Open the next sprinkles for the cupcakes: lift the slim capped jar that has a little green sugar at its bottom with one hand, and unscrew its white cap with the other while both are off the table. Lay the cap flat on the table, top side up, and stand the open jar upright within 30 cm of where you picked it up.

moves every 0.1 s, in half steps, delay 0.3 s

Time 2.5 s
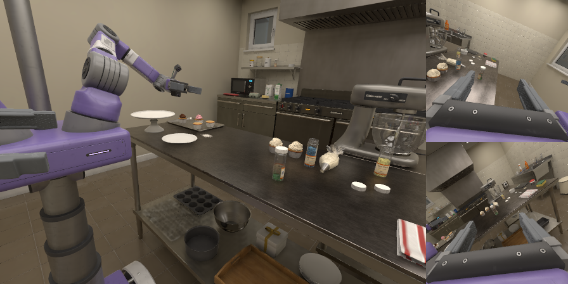C517 R445526320588507547542535416094e369452299 L481517481573507432434483427094e387469487

hold
R500504500 L500504500
R500516500e500514500 L500514500e500514500
R500530500e498530501 L500530500e500530500
R500542500e500542500 L500542500e500542500
R500550500e504548495 L500550500e499548503
R500550500e504548495 L500550500e500548504
R500544500e501542497 L500544500e501542502
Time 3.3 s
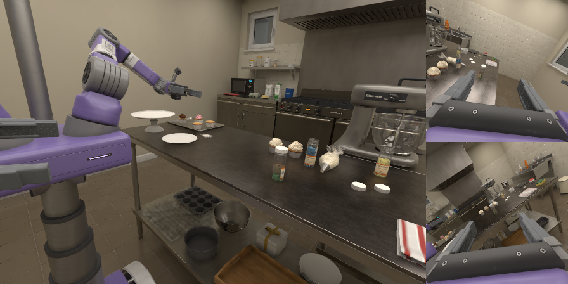C517 R445532320588507547542536416094e369457299 L481523481573507432434483427094e387475487

R500538500e500540500 L500540500e500538500
R500538500e500538500 L500538500e500538500
R500536500e499536503 L500536500e500536500
R500538500e498538501 L500538500e500538500
R500538500e498540501 L500538500e500540500
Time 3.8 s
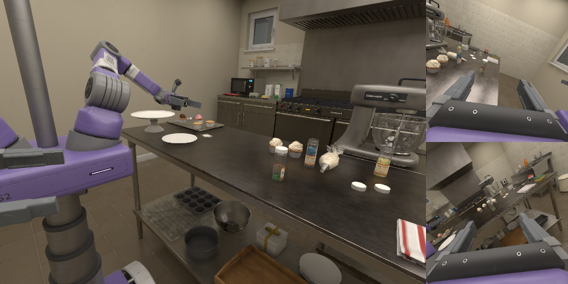C517 R445546320588507547542535416094e369469298 L481536481573507432434483427094e387487488

R500540500e498540501 L500538500e500540500
R500538500e499538503 L500538500e499538498
R500532500e497532507 L500532500e501534497
R500518500e495520508 L500520500e500522496
L500506500
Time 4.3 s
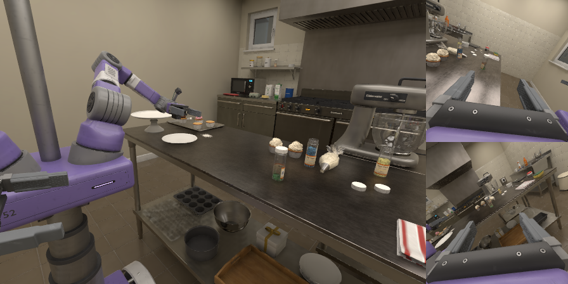C517 R445555320588507547542536416094e369480298 L481546481573507432434483427094e387498488

hold
hold
hold
hold
R519498526497498507470 L521504489502500499482
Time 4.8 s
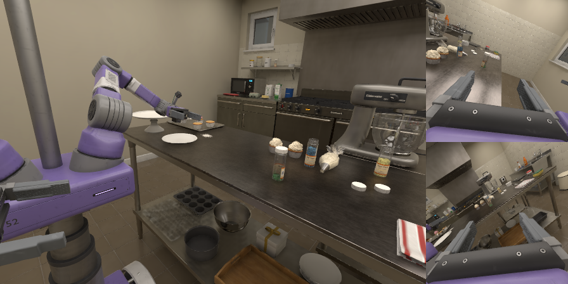C517 R445557320588507547542535416094e368483299 L481548481573507432434483427094e387500487

R539494556492498514500 L545508477504502500500
R555488577489498521500 L564510467504504500500
R560488585488496522500 L573512462504504500500
R559488588488496522500 L575512458506504501500
R559486588489496523500 L578512459507504500500
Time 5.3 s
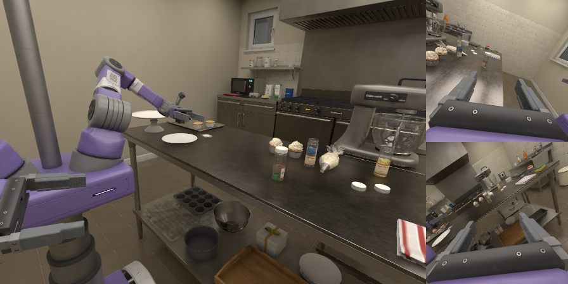C517 R454555333586520548539535415080e371477305 L491550476572509431432486428076e392501490

R559486588487496525500 L578512459506502499500
R559486588486498523500 L577512461506502499500
R558486586488498522500 L576510460506504501500
R558486586489496523500 L578510459506504501500
R558488586489496523500 L577514457506502499500
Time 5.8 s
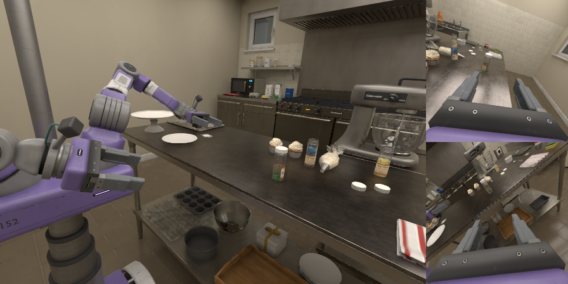C517 R470552357577543547535533412064e379468320 L512553464569512429429490430076e407506495

R554488584488496522500 L573516462506502499500
R542490564492498517500e536518501 L553512472504502500500
R530492538495500510500e527506516 L534508479
R521494527495500508500e519486554 L525506484503500501500
R519494531495498508500 L525506487503502501500
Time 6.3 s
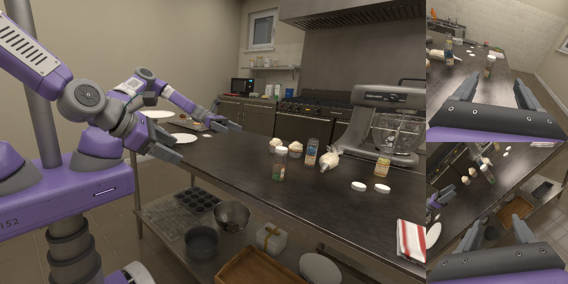C517 R484549377566560545532531411064e389469327 L530556455567515427427493432076e425511498

R520496532496498509500 L528508488
R525496536496500512500 L533512482502502499500
R536492551493500516500 L543518471504502500500
R544488567492498517500 L553524467504502500500
R551488579489496521500 L559532463504504500500
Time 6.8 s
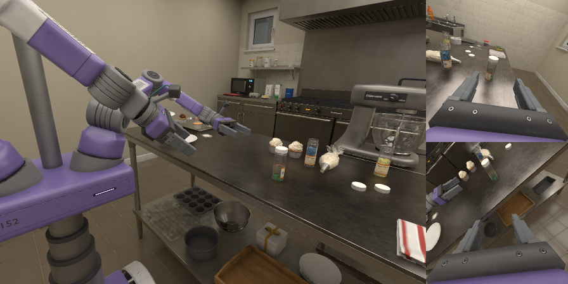C517 R490548385561567543531530410064e394465346 L537558450566516427426495433076e432513497

R555486581488498522500 L560538460506504499500
R554486579488498522500 L551542461506502499500
R548486574491498520500 L541544468504502500500
R540488560492498514500 L526538474503502501500
R530490545495498510500 L516530481503502501500
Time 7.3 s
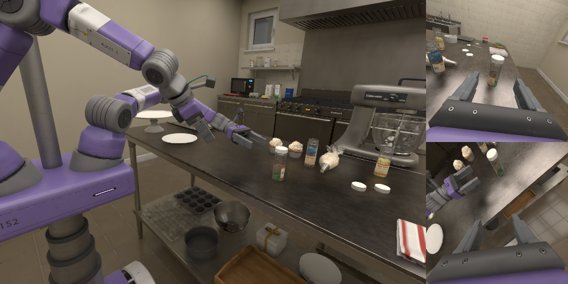C517 R504544405545581537528526408064e406474377 L552567440564519425424499435076e449522494

R515492524 L508516490
R504496507 L502506496
R500498500500500500500
hold
hold
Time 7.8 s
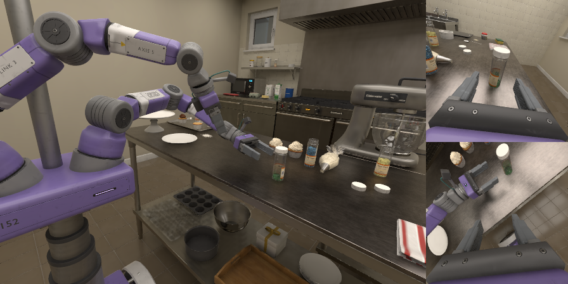C517 R510542415537587533527524407064e414484385 L557574436563521425423500436076e455527492

L519510477
L536522452
L550526436
L553522434
L542514446
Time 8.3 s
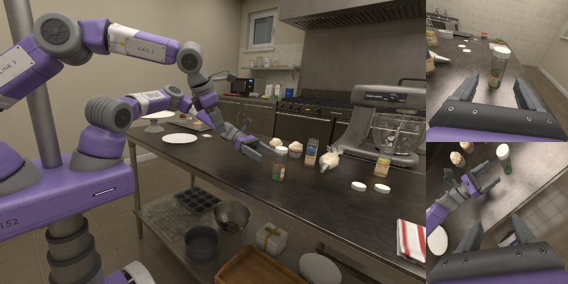C517 R510542415537587533527524407064e414485385 L560576431563521425423500436076e459530490

L528508466
L518502480
L511502488
L506500494
hold
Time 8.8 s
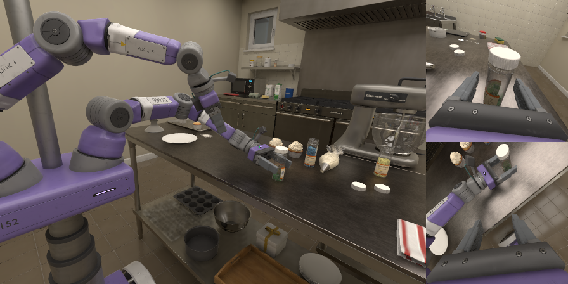C517 R510542415537587533527524407064e414485385 L570580419563521425423500436076e469536484

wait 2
L500500500500500500460
L500500500500500500460
L500500500500500500460
hold
L500500500500500500460
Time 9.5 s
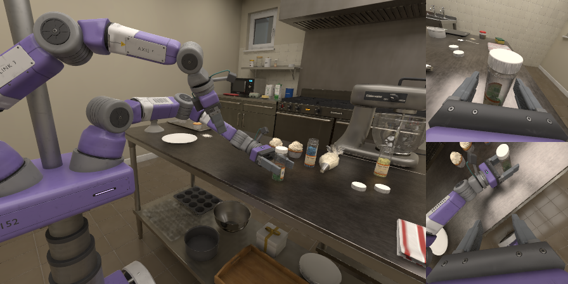C517 R510542415537587533527524407064e414485385 L571580418563521425423500436076e470536483

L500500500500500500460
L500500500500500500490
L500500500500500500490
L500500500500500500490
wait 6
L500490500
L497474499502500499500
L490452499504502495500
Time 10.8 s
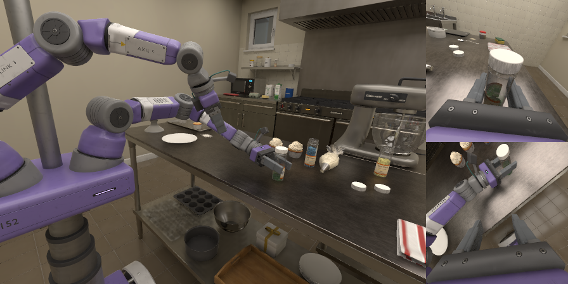C517 R510542415537587533527524407064e414485385 L571580418563521425423500436044e470536483

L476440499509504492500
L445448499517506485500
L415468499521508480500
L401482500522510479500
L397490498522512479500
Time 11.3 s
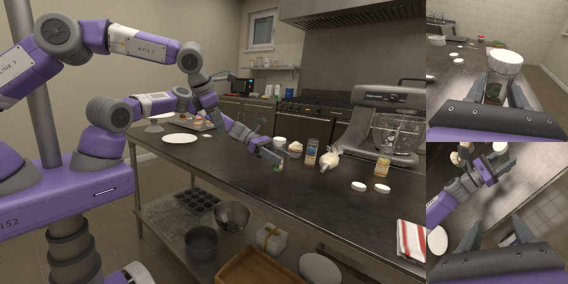C517 R510542415537587533527524407064e414485385 L562567418562523425422512439046e464526487

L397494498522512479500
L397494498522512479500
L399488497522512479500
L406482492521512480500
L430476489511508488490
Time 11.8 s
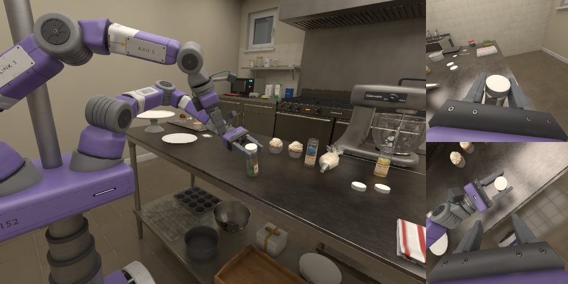C517 R510542415537587533527524407064e414485385 L537565418560526425422537450047e442522497

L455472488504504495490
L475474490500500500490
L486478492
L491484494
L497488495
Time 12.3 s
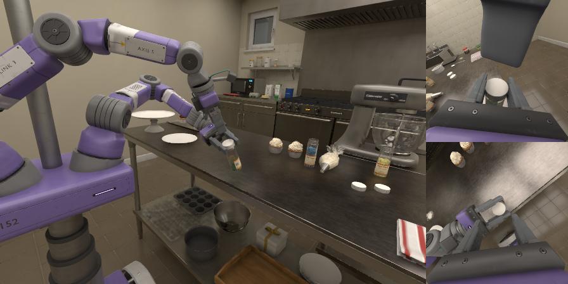C517 R510542415537587533527524407064e414485385 L520559415559528424423549459043e428516499

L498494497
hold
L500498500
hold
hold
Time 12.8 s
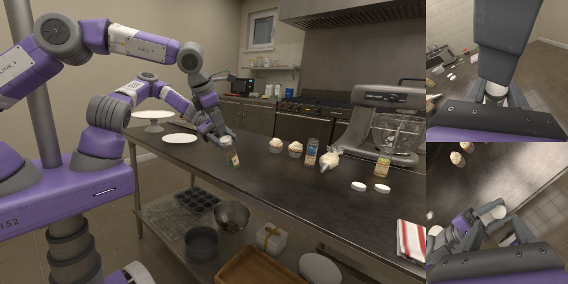C517 R510542415537587533527524407064e414485385 L519556414559528424423549459043e426514498

hold
L515502512493500507500
L529504524486500516500
L540508530481500523500
L544508534478500525500
L547508537477500528500
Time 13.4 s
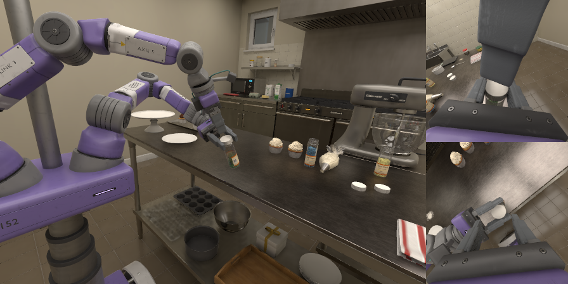C517 R510542415537587533527524407064e414485385 L522556417557527423421542456043e429513498

L547510537477498528500
L544514534480498524500
L541520531485500521500
L528522523491500512500
L515522512
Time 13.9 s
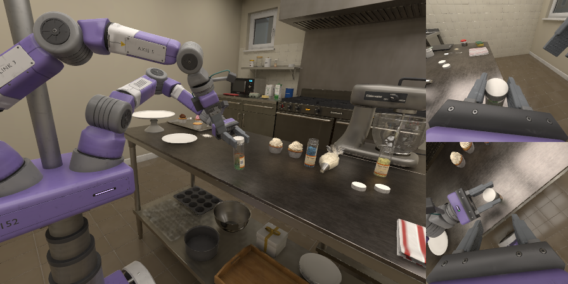C517 R510542415537587533527524407064e414485385 L534559426551524417414512450043e441511494

R500500500 L506518506
L501512502
hold
L500502500
hold
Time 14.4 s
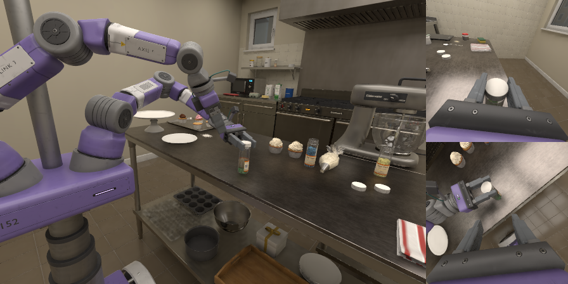C517 R510542415537587533527524407064e414485385 L539564429550524416413505450043e445514494

hold
L500500500500500500523
hold
hold
hold
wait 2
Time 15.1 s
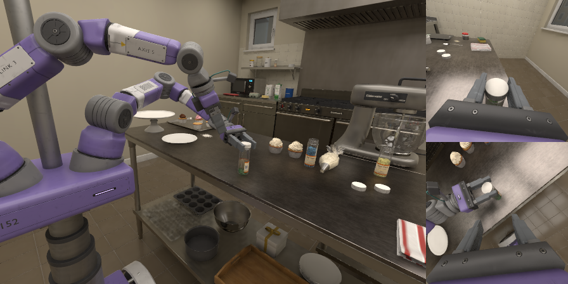C517 R510542415537587533527524407064e414485385 L539564429550524417414505450059e445514494

hold
hold
L502512499
L502532496497500502500
L502548496495500503500
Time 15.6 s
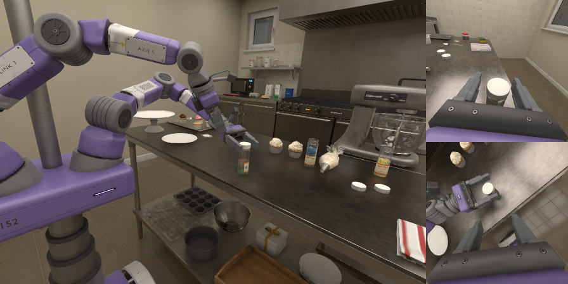C517 R510542415537587533527524407064e414485385 L539564429550524417414505450066e445514494

L502556496495500503500
L501552494495500503500
L501542494496500500500
L501528497498500501500
L502510499498500501500
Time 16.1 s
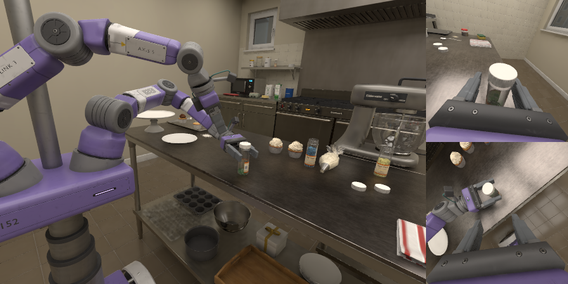C517 R510542415537587533527524407064e414485385 L539576428549522416413501450066e448525495

L500502500
hold
hold
L500500500500500500460
L500498500500500500460
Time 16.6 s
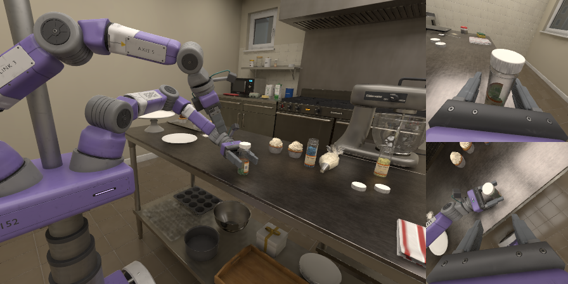C517 R510542415537587533527524407064e414485385 L539580428549521415413500450066e449528495

L500498500500500500460
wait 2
L500500500500500500460
L500500500500500500460
L500500500500500500490
L500500500500500500490
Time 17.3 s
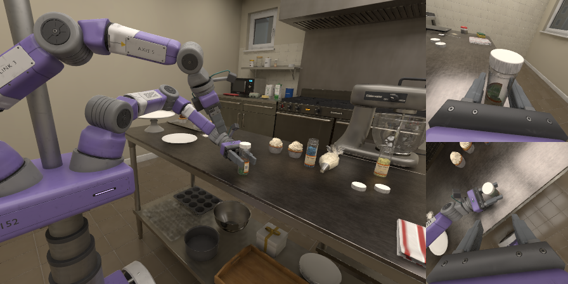C517 R510542415537587533527524407064e414485385 L539579428549521415413500450045e449528495

L500500500500500500490
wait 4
L500496500
L500486500
L499470498504500495500
L496454498511500488500
L486448492516500481500
L472452482519500477500
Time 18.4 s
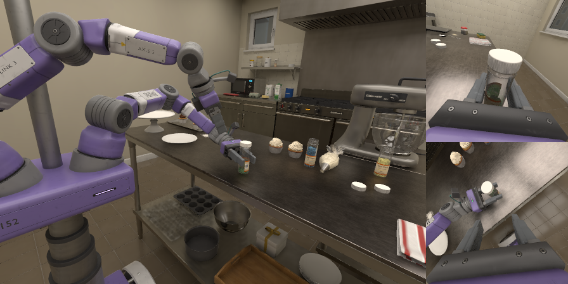C517 R510542415537587533527524407064e414485385 L539575428549521416413503450044e448526495

L460464473520500476500
L451478469522500475500
L449482468522500475500
L452478468522500475500
L459474471521500480500
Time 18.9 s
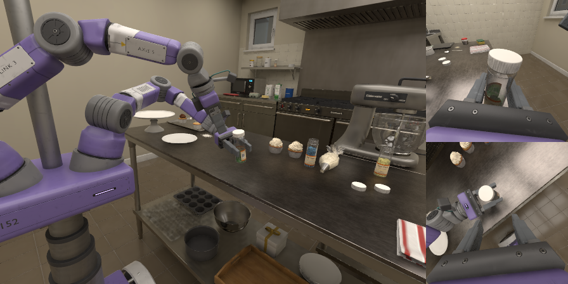C517 R510542415537587533527524407064e414485385 L529565422555526421418532453044e437518497

L466472476515502486500
L477474481507502493500
L485480488
L490484492
L495486496
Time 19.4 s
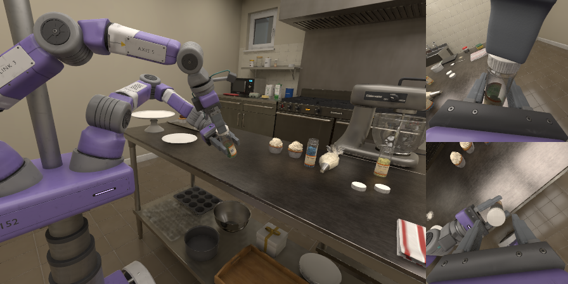C517 R510542415537587533527524407064e414485385 L520558415558528424423549459044e428515499

L498490497
hold
hold
hold
R500500500500500500460
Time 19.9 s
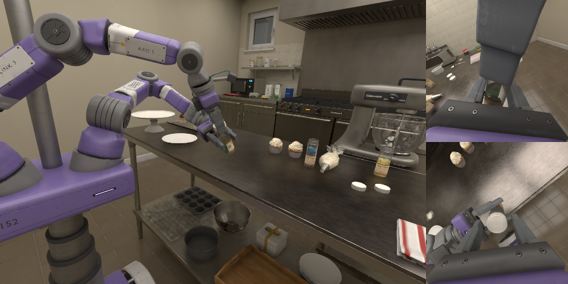C517 R510542415537587533527524407064e414485385 L519556414558528424423548459044e427513498

R500500500500500500460 L498500501
R500500500500500500460
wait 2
R500500500500500500460
R500500500500500500490
R500500500500500500490
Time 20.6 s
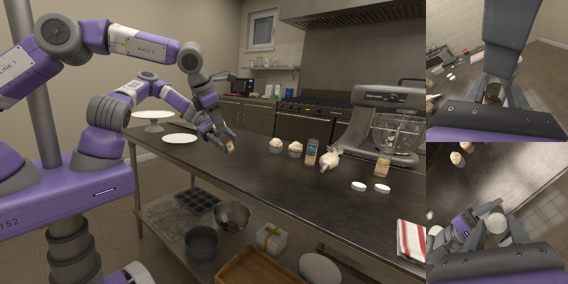C517 R510542415537587533527524407042e414485385 L519556414558528424423548459044e426513498

R500500500500500500490
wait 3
R500500500498494497500
R500500500493484493500
R499500498484466486500
R499500498476444480500
R501500497469426472500
R501500497463414467500
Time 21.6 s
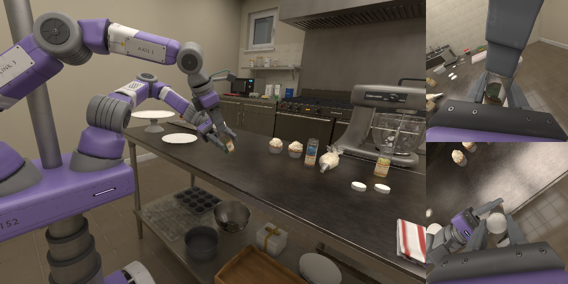C517 R510542415537586534538519409041e414484384 L519556414561527425424549456044e425516499

R501500497461410463500
R502500499461410463500
R502500499462410465500
R502500499462410465500
R502500499461410463500 L500502500
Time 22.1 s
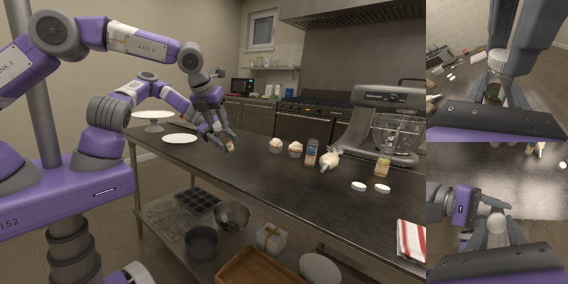C517 R510542415537587534592473471041e415483380 L519556414558528424423549459044e427513498

R500500500461412463500
R500500500461412463500
R500500500462412465500
R502500499463410464500
R502500499463410464500
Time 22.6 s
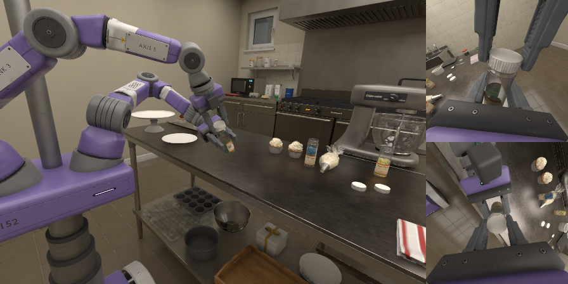C517 R510542415537587533565451557041e417483375 L519556414558528424423549459044e427514498

R502498499463412464500
R501498502462412462500
R501500502462410462500
R501500502463410464500
R502500499463410464500 L500502500
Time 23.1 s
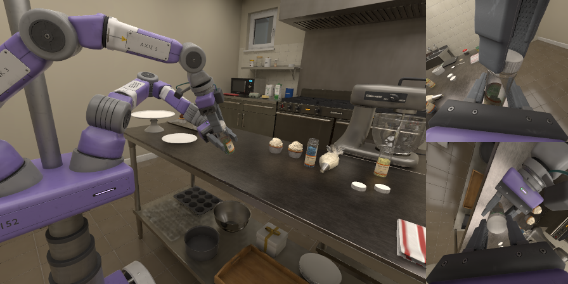C517 R510542415537587533491468594041e418484370 L519556414559528424423550459044e427514498

R502500499463410464500
R501500502463412464500
R501498502463412464500 L501500502497500502500
R500498500463410464500
R502500499465410466500 L500500500
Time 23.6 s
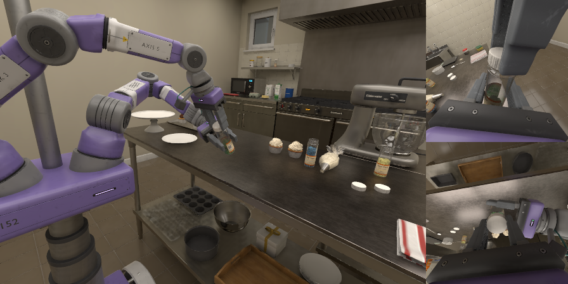C517 R510542415537587533419513557041e420486365 L519556414559529424423549459044e427513498

R502500499465410466500
R500500500463410464500
R500500500463410464500 L498500501
R500500500462410465500
R502500499462410465500
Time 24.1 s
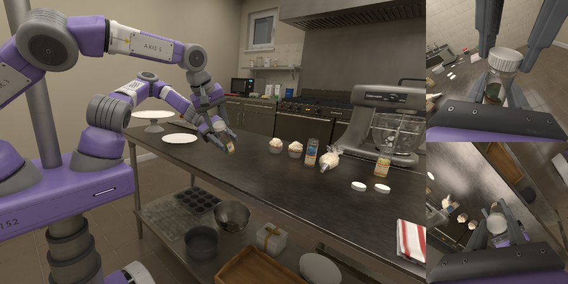C517 R510542415537587533417547470041e422488361 L519557414559529424423549459044e427514498

R502500499463410467500
R502500499465410466500
R502500499463410464500
R499500498466418467500 L500500500
R500500500470432471500
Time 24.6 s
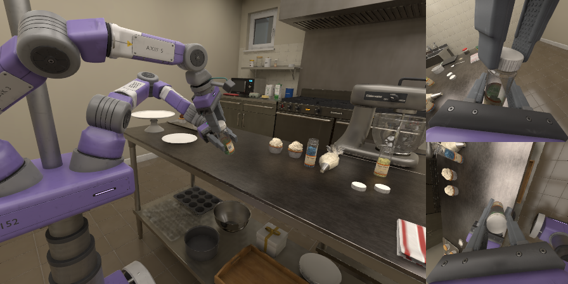C517 R510542415537587534497537407041e424491357 L519557415559529424423548458044e427514498

R500500500478452480500
R502500499490478492500
hold
hold
hold
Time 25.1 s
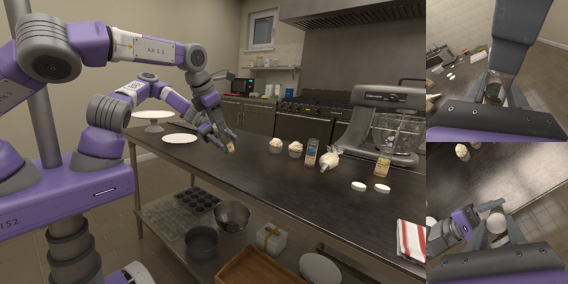C517 R510542415537587534543516411041e425493355 L519557414559528424423548458044e427514498

R500498500499500498514
hold
hold
hold
hold
hold
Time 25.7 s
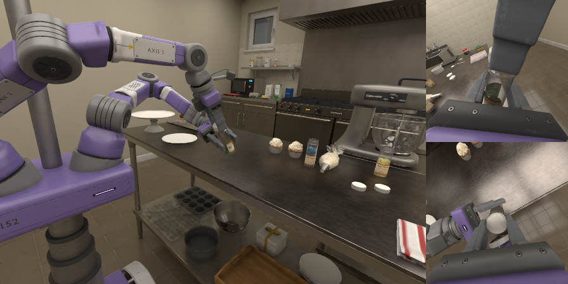C517 R510542415537587533543516411041e425493355 L520557414559528424423548458044e427514498

L500500500502500499500
hold
R500500500505510504500
R500500500514530510500
R500500500522552520500
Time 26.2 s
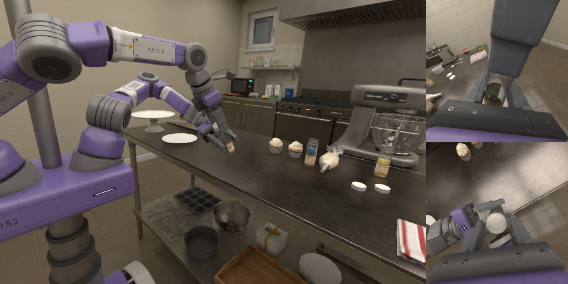C517 R510542415537587533543516411055e425493355 L519557415559528424423549459044e427514498

R498502501531572528500
R498500501537584533500
R500500500538588535500
R500500500538590535500
R500500500538590535500
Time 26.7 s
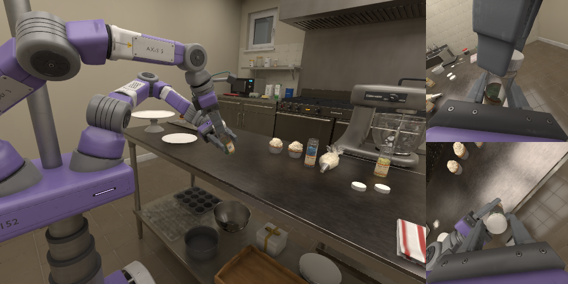C517 R510542415538586533497537407055e424491356 L519557415559528424423549459044e427514498

R500500500538588535500
R500500500537588533500
R500500500537588533500
R500500500538590535500
R500500500538590535500
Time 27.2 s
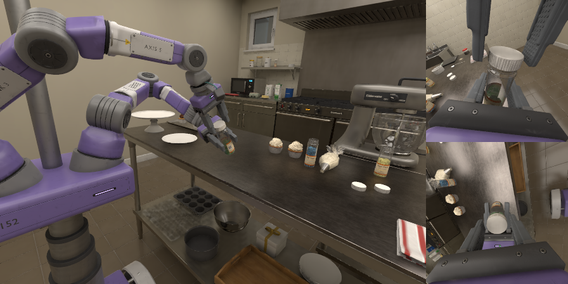C517 R510542415537587534422549461055e422488360 L519557415559528424423549459044e427514498

R500500500538588535500
R500500500538588535500
R500500500538590535500
R500500500537590533500
R498500501537588533500
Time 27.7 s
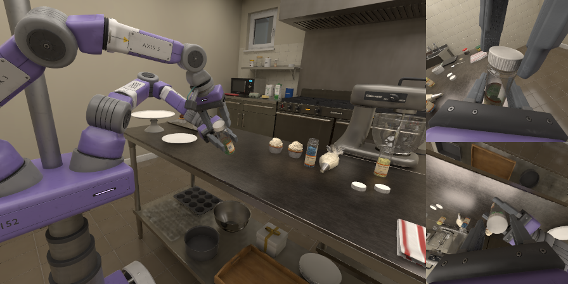C517 R510542415537587534414518548055e420486364 L519557415559528424423549459044e427514498

R500500500538588535500
R500500500538588535500
R500500500538590535500
R500500500538590535500
R500500500537588533500
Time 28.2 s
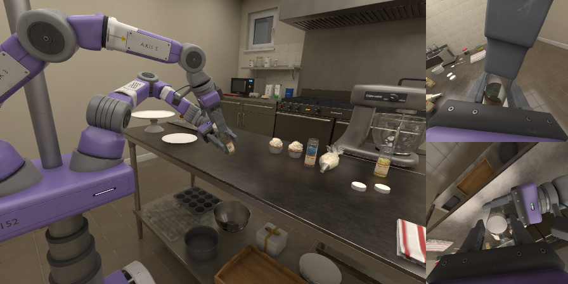C517 R510542415537587533490468594055e418484369 L519557415559528424423549459044e427514498

R500500500537588533500
R498500501538590535500e491496524
R500500500538590535500
R500500500537588533500
R500500500537588533500
